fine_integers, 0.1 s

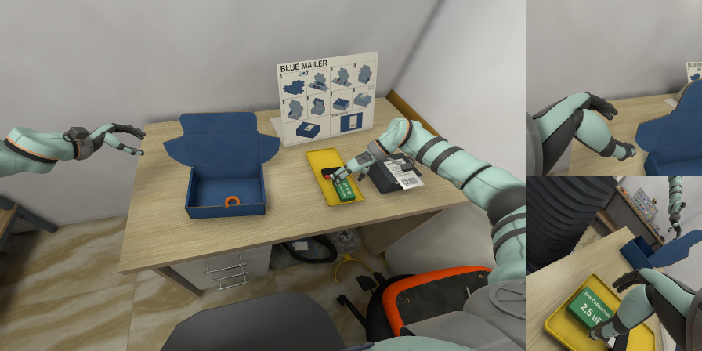R 459 -383 65, 0 1 -100, 2 100 1, 71, tips 13 -2 104, 18 81 105, 4 81 105. L 594 214 211, 6 -74 -67, -100 -9 1, 55, tips 13 -6 105, 18 -73 105, 4 -73 105. Base. Head -12 47. Camera 126 -18 619, 58 -14 -80, -21 -98 2
45853,-38336,6522,-316,-31383,-114,7054,1270,-233,10422,1772,8096,10541,381,8066,10546,59386,21414,21114,18113,-16515,8050,5452,1266,-591,10470,1790,-7291,10547,377,-7315,10531,0,0,0,-2087,8193

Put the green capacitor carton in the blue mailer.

45866,-38590,6425,-453,-31370,33,7055,1276,-224,10424,1768,8115,10538,385,8084,10546,59398,21453,21083,18107,-16508,8056,5459,1262,-544,10487,1795,-7362,10553,372,-7375,10527,9,-8,-3,-2082,8190
